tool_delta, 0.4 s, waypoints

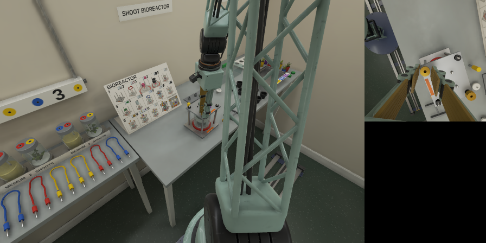R 111 551 648, 0 100 0, -29 0 96, 33. Base. Camera 738, 0 69 72, 100 0 0

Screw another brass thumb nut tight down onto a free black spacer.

R500500500500500426500 B500500500
